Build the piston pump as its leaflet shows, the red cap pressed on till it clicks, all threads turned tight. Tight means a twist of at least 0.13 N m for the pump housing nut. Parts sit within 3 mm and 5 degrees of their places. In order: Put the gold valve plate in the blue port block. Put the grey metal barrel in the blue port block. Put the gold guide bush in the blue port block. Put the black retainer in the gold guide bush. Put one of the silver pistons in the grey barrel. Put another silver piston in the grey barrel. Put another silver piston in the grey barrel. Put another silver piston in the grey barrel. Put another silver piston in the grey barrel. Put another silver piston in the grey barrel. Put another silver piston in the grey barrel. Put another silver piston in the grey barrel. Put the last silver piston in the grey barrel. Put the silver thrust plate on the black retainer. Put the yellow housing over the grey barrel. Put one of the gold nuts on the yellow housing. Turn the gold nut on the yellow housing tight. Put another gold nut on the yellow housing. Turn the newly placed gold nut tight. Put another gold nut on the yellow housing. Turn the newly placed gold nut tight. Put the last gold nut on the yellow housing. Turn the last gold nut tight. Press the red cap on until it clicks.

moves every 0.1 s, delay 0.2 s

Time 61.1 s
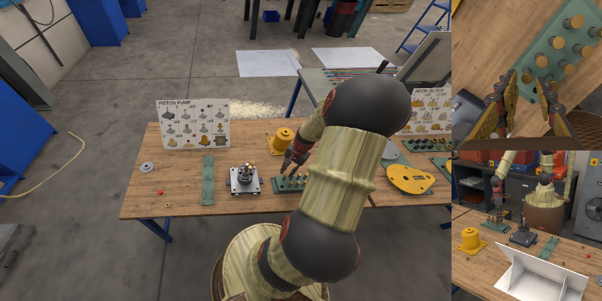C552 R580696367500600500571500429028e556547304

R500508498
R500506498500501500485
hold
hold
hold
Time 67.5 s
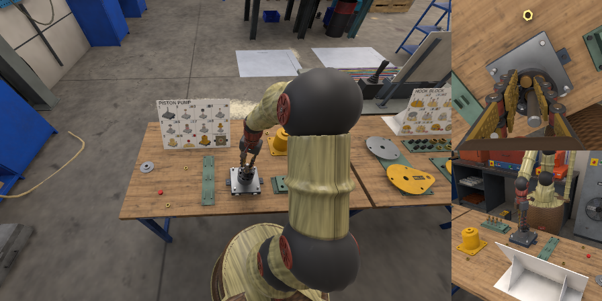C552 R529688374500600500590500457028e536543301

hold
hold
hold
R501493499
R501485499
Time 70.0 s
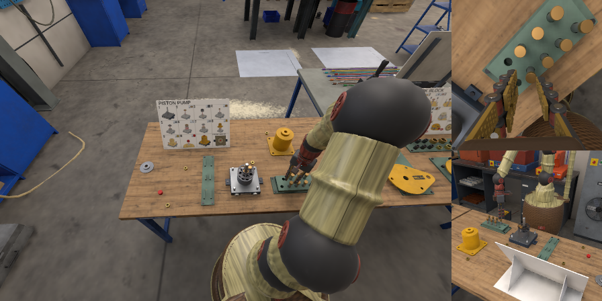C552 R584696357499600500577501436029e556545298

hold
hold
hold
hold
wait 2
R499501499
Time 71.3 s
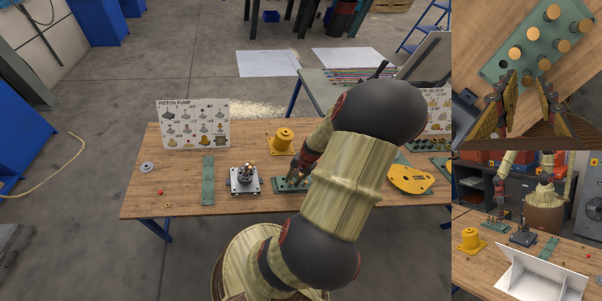C552 R585700357500600500576500435029e558546300

hold
R499499499
hold
hold
hold
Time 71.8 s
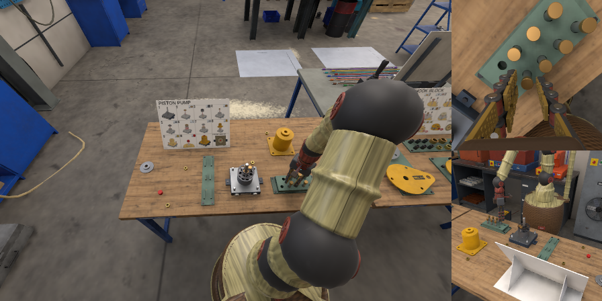C552 R585701357500600500576500435027e559547302

hold
hold
R500498498500499500492
hold
hold
hold
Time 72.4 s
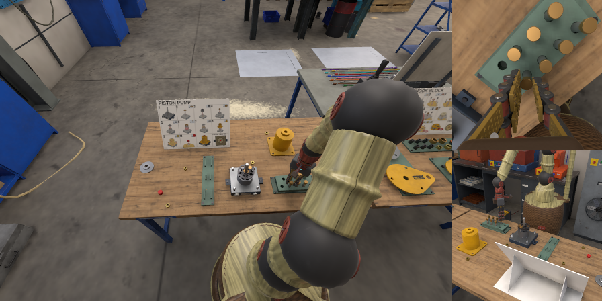C552 R585702357500600500576500436018e559547302

R499492499
R499484499
R499474499
R499468499
R498470501500499500500
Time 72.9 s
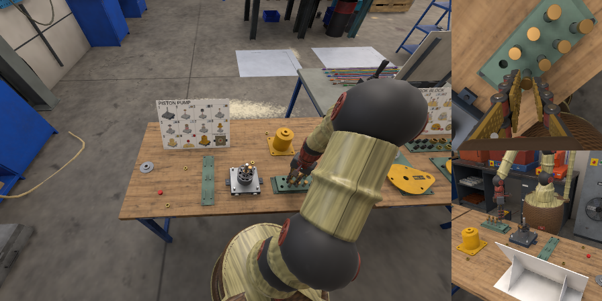C552 R585698356500600500577500436018e558546300

R493476503500496500500
R482481508500490500500
R471479514500485500500
R461478518500482500500
R457477521500481501500
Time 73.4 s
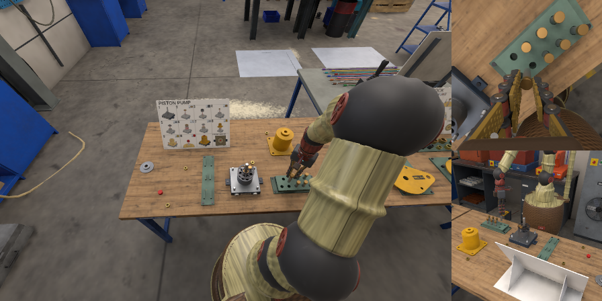C552 R581686359500600500582500443018e553541293

R454478522500480501500
R454480522500480501500
R453481521500480501500
R453482518500480501500
R452484515501480501500
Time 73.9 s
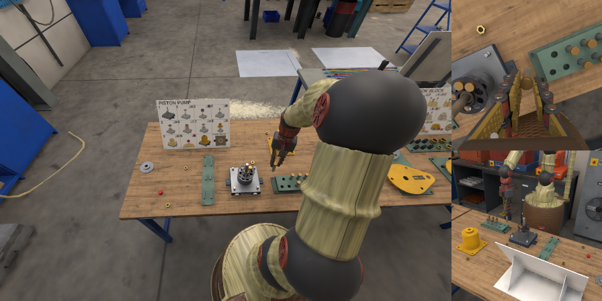C552 R562677369501600500595499470018e545539292

R452487510501480501500
R453491505500480502500
R455495500500481502500
R461499495500483501500
R468501492500487501500
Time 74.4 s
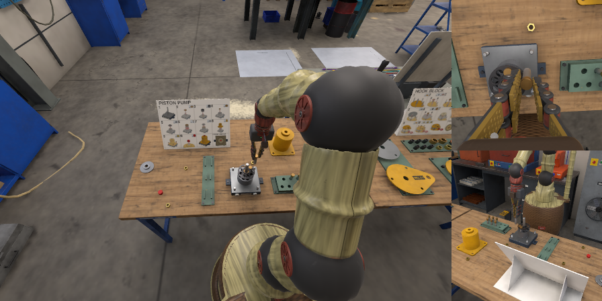C552 R536670376501600500600499508018e539538292

R478501492500491501500
R487501494500494501500
R494500497
hold
hold
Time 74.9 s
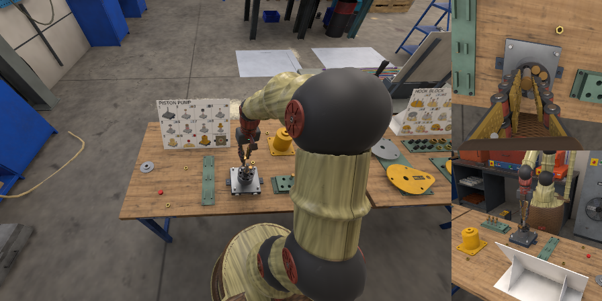C552 R523671373501600500597499526018e536537291

R501498499
hold
hold
hold
R502498499
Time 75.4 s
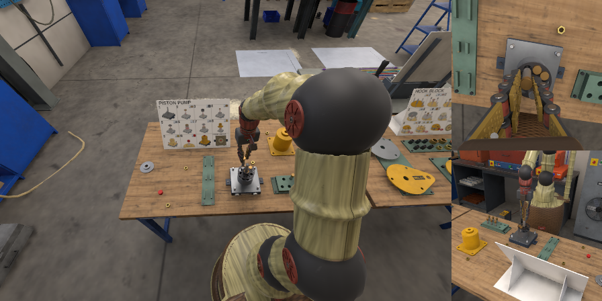C552 R523671373500600500597500526018e535538291

hold
hold
hold
R500503499
R500507499
R500511499
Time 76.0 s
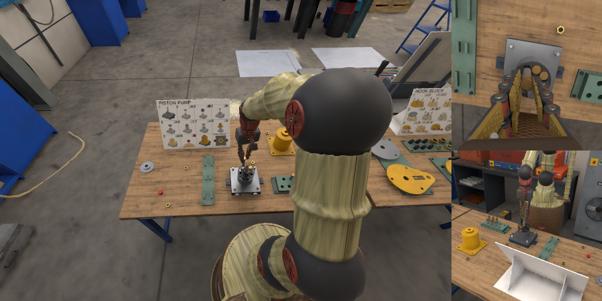C552 R523671373500600500597500526018e536537291

R501511499
R501514498
R501516499
R500515499
R500513499
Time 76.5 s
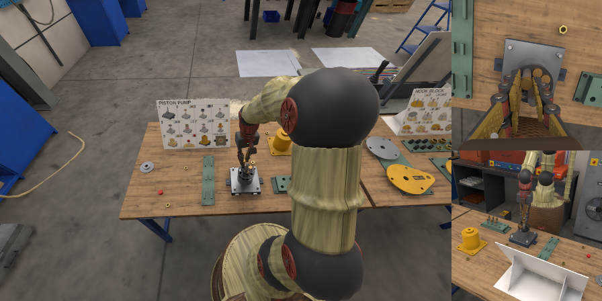C552 R523678373500600500597500526018e535539294

R501513499
R502514499
R502512499
R501508499
R501504499
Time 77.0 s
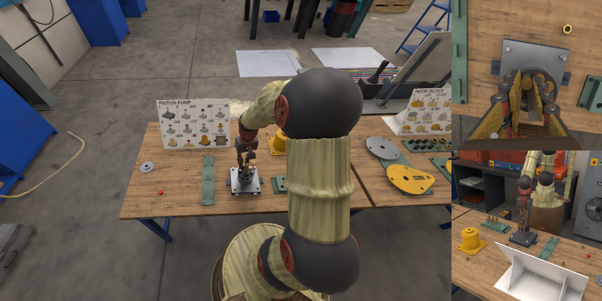C552 R523686373500600500597500526018e535542299

hold
hold
hold
R501498499500500500511
hold
hold
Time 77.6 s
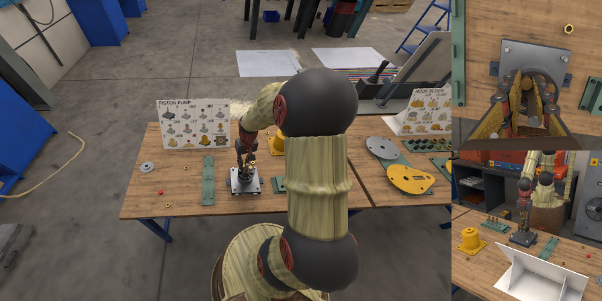C552 R523688373500600500597500526018e534543301

hold
hold
hold
hold
hold
R500493499
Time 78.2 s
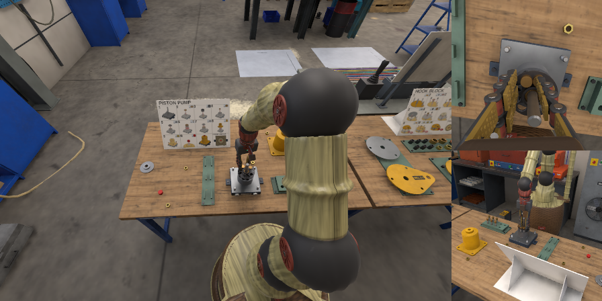C552 R524687373500600500597500526029e534543301

R500486499
R501475500
R502467499
R505462499500497500500
R511463498500493500500
R525474497500489500500
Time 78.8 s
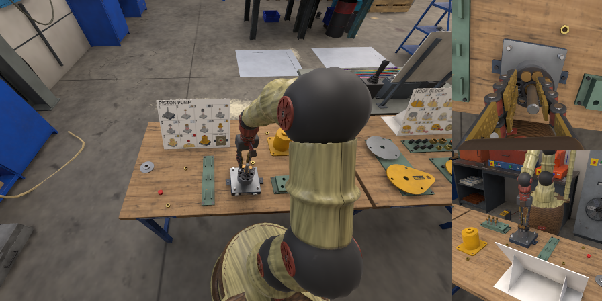C552 R524679373500600500597500526029e535540295

R538487496500488500500
R548502496499488500500
R551512496499489499500
R551520495500489499500
R550523495500490499500
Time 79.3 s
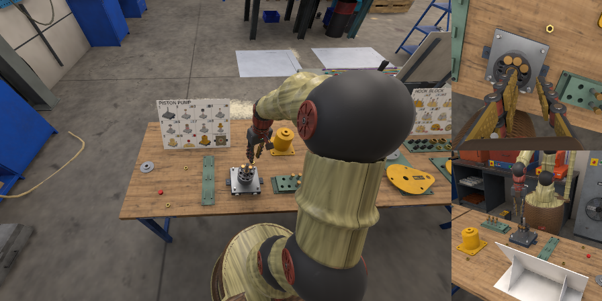C552 R537669372499600500591501541029e539537288

R550524494500491499500
R549525495500491499500
R548526494501491499500
R548525495501491498500
R547524495501492498500
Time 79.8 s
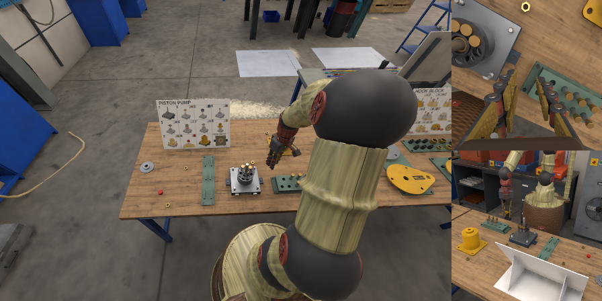C552 R562681370499600499583502556029e547540295

R544523495500492498500
R537519496500493499500
R529515496500494499500
R520510497501496499500
R512506497
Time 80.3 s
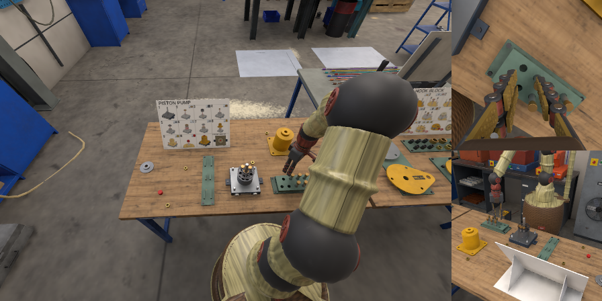C552 R584693368499600499574501568029e557546303

R506502498
R502499499
R500499499500499499500
hold
hold
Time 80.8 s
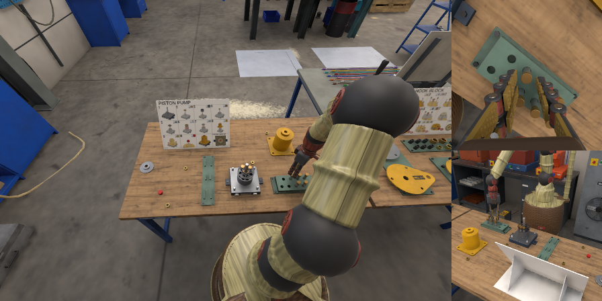C552 R590696367499600500571501570029e560548305

R499502499
R499505499
R499509498
R499509498
R499508498
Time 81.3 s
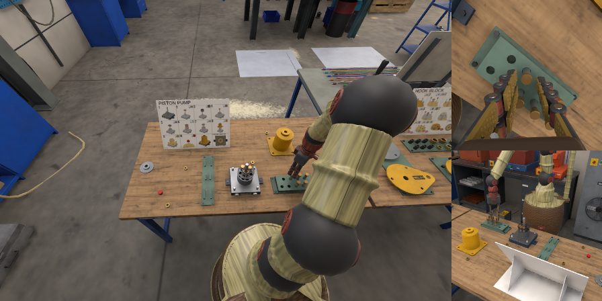C552 R590697368500600500571500571029e561549306

R500505499500501500484
R500502499
R499500499500500500500
hold
hold
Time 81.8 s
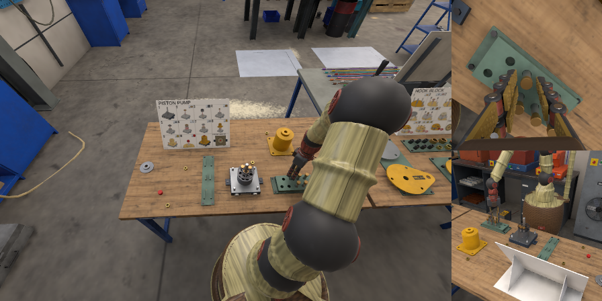C552 R590701368500600500571500570029e562550309

hold
hold
hold
hold
R500498498501500500492
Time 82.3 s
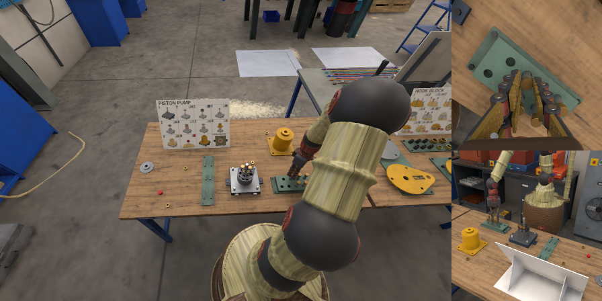C552 R589702368500600500571500571018e562551309

hold
hold
hold
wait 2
R499498499
hold
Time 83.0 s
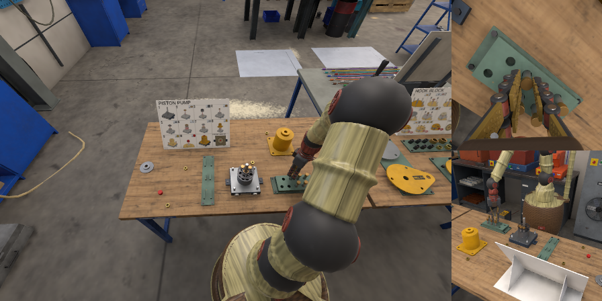C552 R590702367500600500571500571018e562550308

R499498499
R499498499
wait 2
R500492499
R500484499
R500474499
R499468499
R497469501
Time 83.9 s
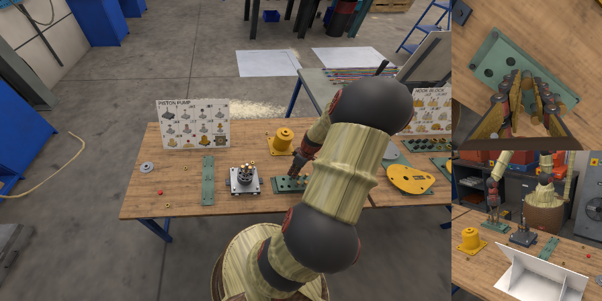C552 R589699367500600500571500571018e561549307

R493473504499499500500
R484474512
R475470520500498500500
R467468525500497500500
R464467528500497500500
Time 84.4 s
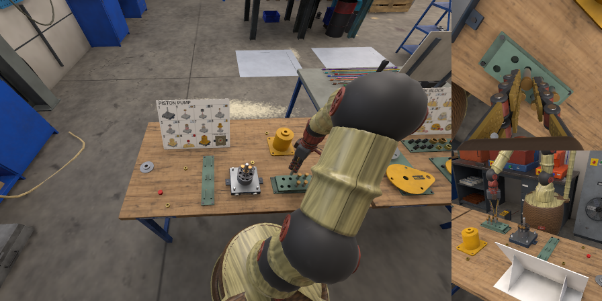C552 R587686370500600500570500571018e556544301

R462467528500497501500
R460469527501497501500
R455473521501496501500
R450477514500496501500
R446484502500496501500
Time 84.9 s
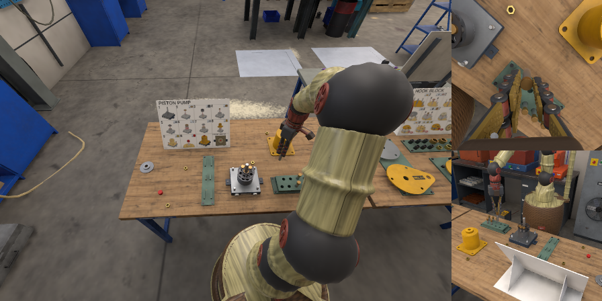C552 R569670383501600500567500575018e549541300

R445492492500497501500
R446499482500497501500
R448505475500497501500
R452509471500496501500
R456512469
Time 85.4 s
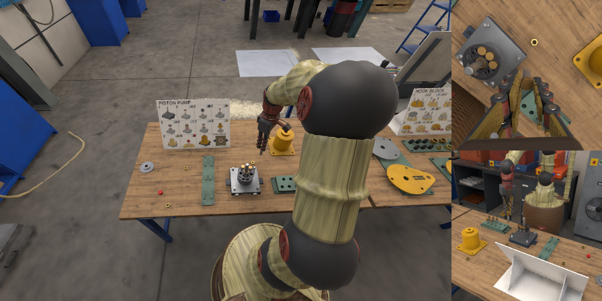C552 R543664384501600500562499578018e541538296

R464511472500498502500
R472509476500498502500
R481506484
R489504489
R495501495
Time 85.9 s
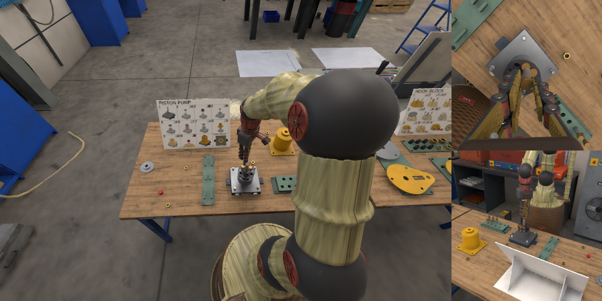C552 R523669372501600501558499581018e536537288

hold
hold
hold
hold
hold
